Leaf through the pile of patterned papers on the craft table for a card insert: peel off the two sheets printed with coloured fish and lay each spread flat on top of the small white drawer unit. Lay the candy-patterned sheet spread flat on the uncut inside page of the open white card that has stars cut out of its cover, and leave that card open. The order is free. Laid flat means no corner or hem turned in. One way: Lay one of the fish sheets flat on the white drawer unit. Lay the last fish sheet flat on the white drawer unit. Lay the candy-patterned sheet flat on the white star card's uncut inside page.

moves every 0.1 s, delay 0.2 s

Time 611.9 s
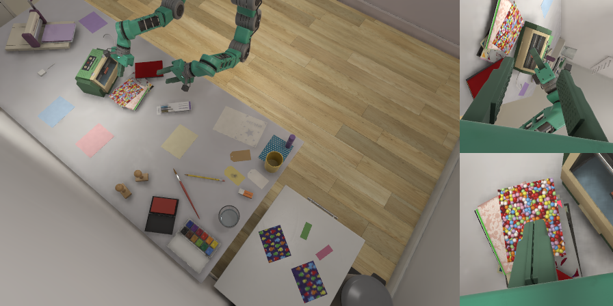C567 R355783473465581454420500560000e419764581 L416752452409541510459409504055e511777517

R492513493499500501500 L455543494500513500500
R493512494499500501500 L456542493500512500500
R493511494 L457541492500512500500
R494512495499500501500 L459540493500511500500
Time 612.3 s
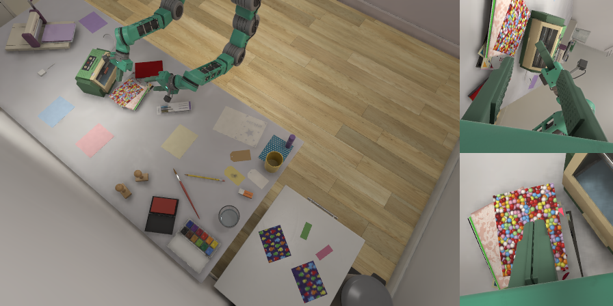C567 R351789469464580452420500560000e418764580 L397769452413541527461409512055e502776508

R494510495 L464535493500510500500
R496509496 L469531494500508500500
R496508496499500500500 L475525495500506500500
R497506496 L480519495499505500500
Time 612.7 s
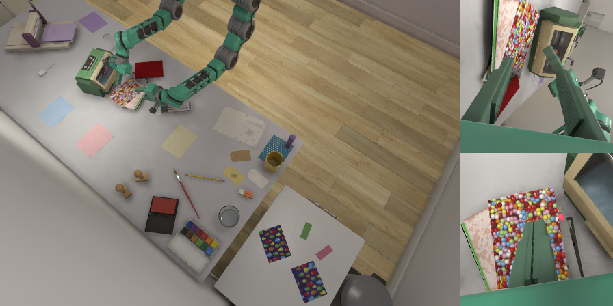C567 R349792468463579452420500560000e417764579 L384781450417541538463409517055e494772500

R498504498 L489511497
hold
L500502500
R500501501
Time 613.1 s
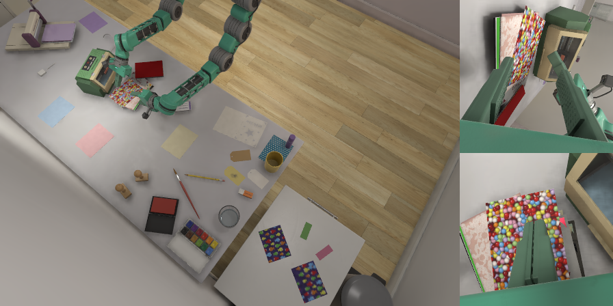C567 R348794466463579451420500560000e417764579 L377787448420541543464409520055e488768494

hold
hold
R500507500 L499509500
R501514501 L499518502
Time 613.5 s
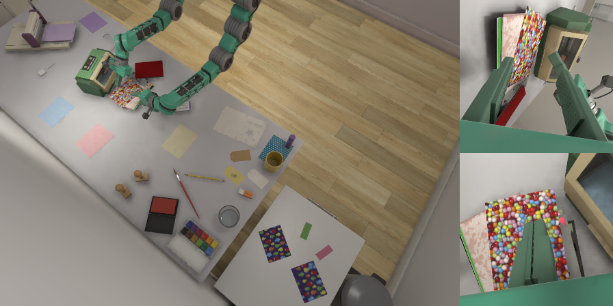C567 R348795467463579451420500560000e417764579 L377787448419541543464409520055e488768494

R501520502 L497524504
R501518502 L495521505
R500514501 L493515506
R499511500 L492508506
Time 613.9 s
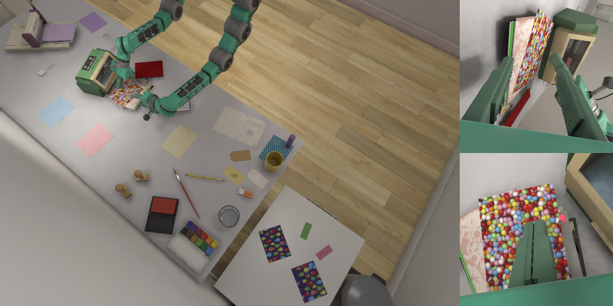C567 R348800467463579451420500560000e417765579 L376794449420541543464409520055e488768495

R499508500 L494503505
R500507500 L496501503
R500504500
R501503499
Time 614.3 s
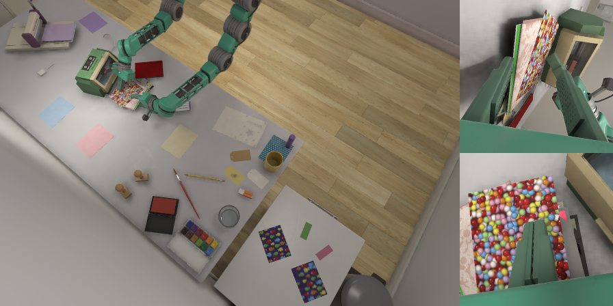C567 R348804467463579451420500560000e417766580 L374797451419541543464409520055e487769496

R502501498 L500500500
R505500497
R509500494
R512500491
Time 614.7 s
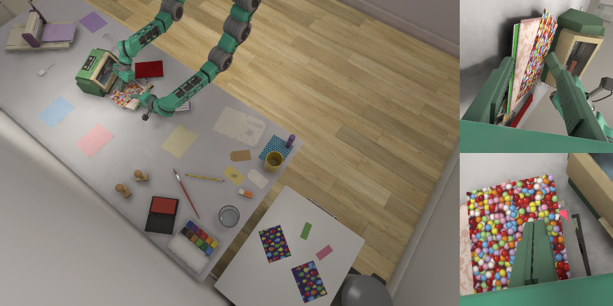C567 R348805467463579451420500560000e417767580 L374797451419541543464409520055e487769496

R515500488
R515500487
R514501489
R511501492
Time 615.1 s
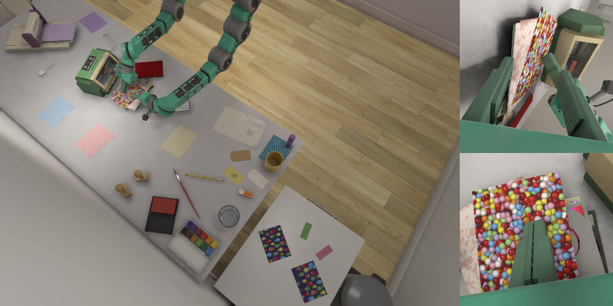C567 R353805463463579451420500560000e419766579 L374797451419541543464409520055e487769496

L503502499
L504504498
R501500500 L503506498
R501500499 L500505500
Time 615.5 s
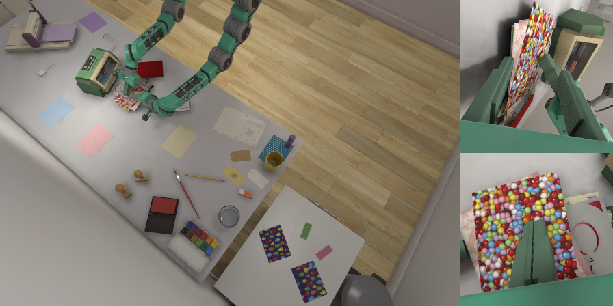C567 R357805461463579451420500560000e420765577 L374797451419541543464409520055e487769496

R504500497 L499503501
R506500495 L499501501
R509500493
R510501493
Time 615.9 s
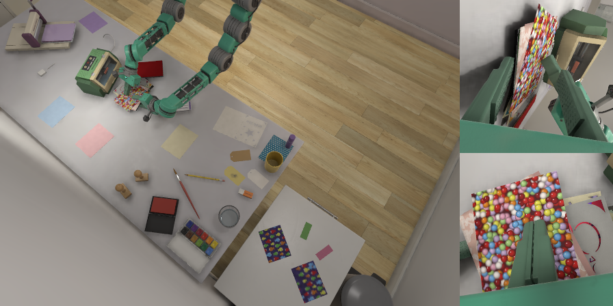C567 R357805460463579451420500560000e420765577 L374798451419541543464409520055e487769496

R509501493
R508501494
hold
hold
